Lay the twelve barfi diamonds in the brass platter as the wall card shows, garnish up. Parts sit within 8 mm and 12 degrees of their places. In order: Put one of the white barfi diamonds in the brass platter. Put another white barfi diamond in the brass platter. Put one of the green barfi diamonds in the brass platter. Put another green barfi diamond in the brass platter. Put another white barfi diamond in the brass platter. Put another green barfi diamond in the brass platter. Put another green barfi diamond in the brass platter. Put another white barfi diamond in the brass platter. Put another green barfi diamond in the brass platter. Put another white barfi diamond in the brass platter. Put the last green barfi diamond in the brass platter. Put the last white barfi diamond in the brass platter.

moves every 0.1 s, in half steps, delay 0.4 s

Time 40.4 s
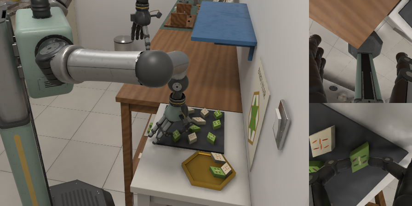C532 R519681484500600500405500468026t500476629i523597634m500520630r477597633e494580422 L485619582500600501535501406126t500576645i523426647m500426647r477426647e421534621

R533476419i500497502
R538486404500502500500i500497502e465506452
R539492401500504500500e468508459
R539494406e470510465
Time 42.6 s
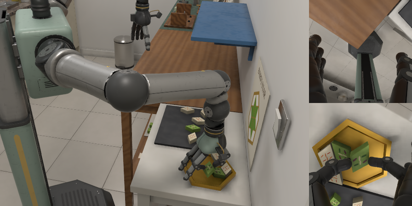C532 R541675431500600500403500475025t500477629i523589639m500520631r477589640e478584401 L485619582500600501535501406126t500576645i523426647m500426647r477426647e421535621

R497512503
R497516503
R498518501
R498516501e507500506
R498512501t500502499m500497498e503498503
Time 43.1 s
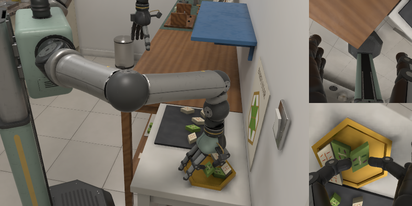C532 R541676432500600500403500475025t500477629i523589639m500520631r477589640e478585401 L485619582500600501535501406126t500576645i523426647m500426647r477426647e421535621

R496506502t500501500m500499500e503498503
Rt500499500m500501500
hold
Rt500498500m500502500
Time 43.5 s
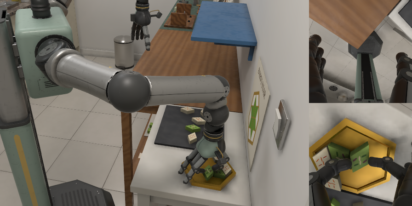C532 R542680432500600500403500475025t500477629i523589639m500520631r477589640e479585402 L485619582500600501535501406126t500576645i523426647m500426647r477426647e421534621

Rt500497500i500506496m500504500r500506496
Rt500498500i500510493r500510493
Ri500511492r500511492
Ri500508494r500508494
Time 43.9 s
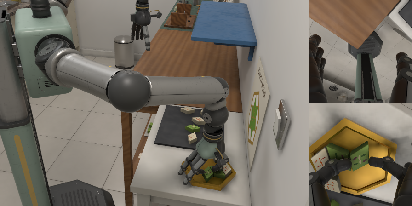C532 R541681432500600500403500475027t500476629i523589639m500520631r477589640e479585402 L485619582500600501535501406126t500576645i523426647m500426647r477426647e421534621

Rr500505496
Ri500502498
Rr500501499
Ri500502498
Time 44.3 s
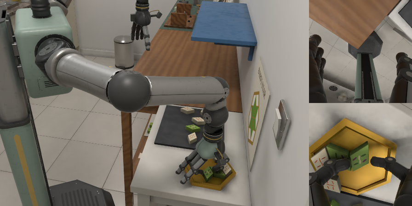C532 R541681432500600500403500475032t500474629i523599632m500524631r477598633e479585402 L485619582500600501535501406126t500576645i523426647m500426647r477426647e421534621

Ri500503497
Rr500502498
R498496501
R497484503500502500500
R496472510500504500500
R493468531500506500500
R489470557500506500500
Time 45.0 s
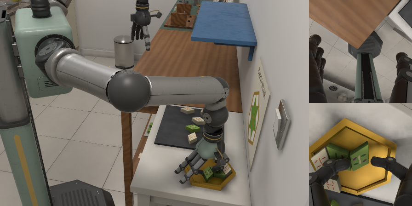C532 R541681432500600500403500475033t500474629i523600631m500524631r477601631e479585402 L485619582500600501535501406126t500576645i523426647m500426647r477426647e421534621

R486474582500506500500
R484482598500508500500
R483490605500508500500e536478546
R482494607500508500500e539478553
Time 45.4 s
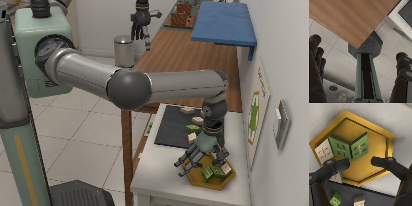C532 R541676436500600500402500478033t500474629i523600631m500524631r477601631e479584402 L485619582500600501535501406126t500576645i523426647m500426647r477426647e421534621

R481500605502506499500e542488558
R483508605502506499500e540492559
R486514586500508500500
R488518566500508500500
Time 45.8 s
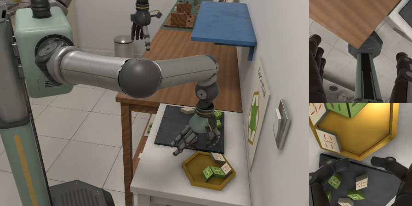C532 R538673457500600499401500484033t500474629i523600631m500524631r477601631e485580409 L485619582500600501535501406126t500576645i523426647m500426647r477426647e421534621

R492522538502506499500
R495522515502504499500
R497512503
hold
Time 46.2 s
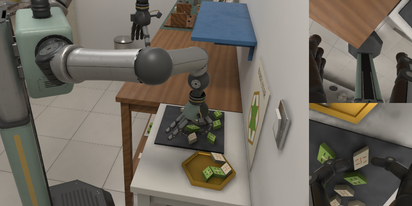C532 R535675478500600499401500489033t500474629i523600631m500524631r477601631e493578422 L485619582500600501535501406126t500576645i523426647m500426647r477426647e421534621

hold
hold
R499506498
R498514496t500502500i500502498m500498500r500502498
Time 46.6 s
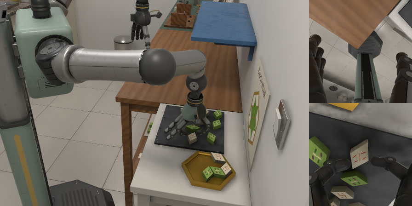C532 R535679481500600500400500492033t500474629i523600631m500524631r477601631e496580425 L485619582500600501535501406126t500576645i523426647m500426647r477426647e421534621

R498510496t500505500m500494500
hold
Rt500504500m500494500r500502498
Rt500500499m500497498
Rt500501498i500500499m500496497r500499501
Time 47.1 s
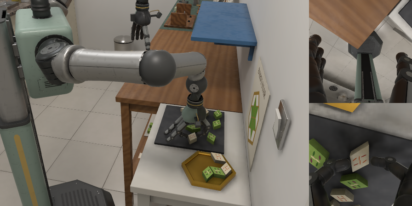C532 R535681480500600500400500492031t500475629i523600632m500523631r477601631e496581425 L485619582500600501535501406126t500576645i523426647m500426647r477426647e421534621

Ri500498501r500497502
R498490501t500503499i500498502m500496499r500496503
R497478499500504500500i500499501
R500466489500516500500r500494504
R504460474500528500500
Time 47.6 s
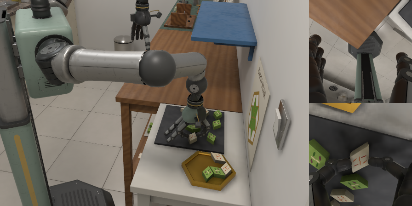C532 R535681480500600500400500492026t500476629i523599633m500519630r477600632e496581425 L485619582500600501535501406126t500576645i523426647m500426647r477426647e421534621

R511466443500532500500r500494504
R517474415500534500500
R520486403500536500500e469506452
R522490402500534500500e469502457
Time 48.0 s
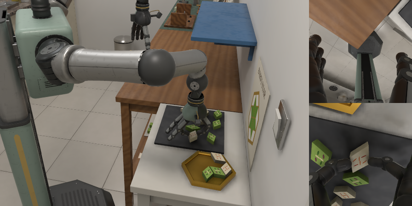C532 R535677479500600500400500497025t500476629i523595636m500519631r477595635e495580424 L485619582500600501535501406126t500576645i523426647m500426647r477426647e421534621

R521494400500534500500
R521496400499534498500
R521500400499536498500
R521502405500534500500
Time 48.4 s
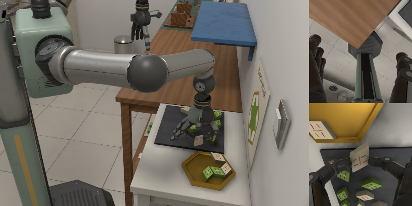C532 R539672463500600500403500523025t500476629i523595636m500519631r477590639e489580414 L485619582500600501535501406126t500576645i523426647m500426647r477426647e421534621

R517504417498534501500
R513508436497534499500
R508510462499528498500
R503510481499522498500
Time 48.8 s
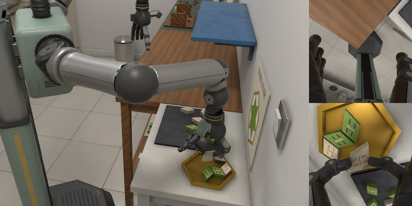C532 R544672441500600501412500547025t500476629i523595636m500520631r477590639e482583406 L485619582500600501535501406126t500576645i523426647m500426647r477426647e421534621

R500506494
hold
hold
hold
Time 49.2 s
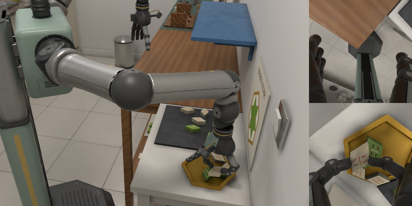C532 R547674426500600500426500567025t500476629i523595636m500520631r477590639e480585403 L485619582500600501535501406126t500576645i523426647m500426647r477426647e421534621

R496504502500502500500
R494510502500504500500
R496516502
R499518503e508498508
R499518503
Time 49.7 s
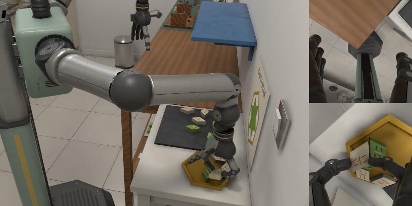C532 R548675425500600500429500571025t500476629i523595636m500520631r477590639e480586403 L485619582500600501535501406126t500576645i523426647m500426647r477426647e421534621

R497512503t500502499i500499500m500497499r500499501
Rt500501500i500499500m500499500r500499500
Rt500499500i500501500m500501500r500500499
Rr500501499
